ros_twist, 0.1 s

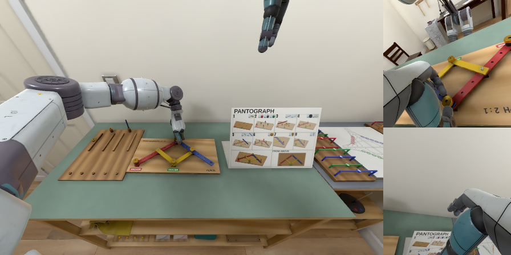R 689 -14 528, 0 0 -100, 99 -11 0, 119, tips 21 -14 152, 30 130 154, 6 130 155. L 681 292 45, -2 2 -100, 74 67 0, 15, tips 25 -33 133, 26 -83 135, 9 -54 89. Base. Camera 210 30 570, 72 27 -63, 35 -94 0

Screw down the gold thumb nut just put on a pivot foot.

right_twist: {linear: {x: 0.000, y: 0.000, z: 0.000}, angular: {x: 0.00, y: 0.00, z: 0.00}}
right_gripper: {position: 0.119}
right_thumb: {thumb_x: 0.000, thumb_y: 0.000, thumb_z: 0.000}
right_index: {index_x: 0.000, index_y: 0.000, index_z: 0.000}
right_middle: {middle_x: 0.000, middle_y: 0.000, middle_z: 0.000}
left_twist: {linear: {x: 0.002, y: 0.005, z: 0.001}, angular: {x: 0.00, y: 0.03, z: 1.84}}
left_gripper: {position: 0.015}
left_thumb: {thumb_x: 0.000, thumb_y: 0.000, thumb_z: 0.000}
left_index: {index_x: 0.000, index_y: 0.000, index_z: 0.000}
left_middle: {middle_x: 0.000, middle_y: -0.003, middle_z: 0.011}
cmd_vel: {linear: {x: 0.000, y: 0.000}, angular: {z: 0.00}}
